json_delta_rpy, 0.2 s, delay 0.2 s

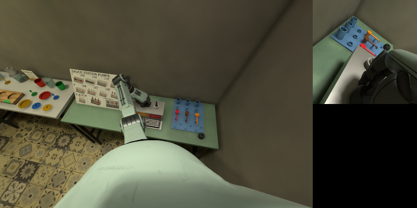R 663 15 134, 1 0 -100, -38 -92 0, 44, tips 19 25 149, 31 88 150, 8 89 150, -13 51 69. Base. Head -8 56. Camera 100 -10 945, 55 -8 -83, -14 -99 0

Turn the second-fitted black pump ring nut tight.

{"arm": {"position": {"x": -0.9, "y": 0.4, "z": 0.0}, "rotation": {"roll": 0.3, "pitch": -0.2, "yaw": 16.9}, "grip": 0.45, "middle": {"middle_x": 1.0, "middle_y": -2.0, "middle_z": -0.1}, "ring": {"ring_x": 0.0, "ring_y": -0.6, "ring_z": 4.0}}}
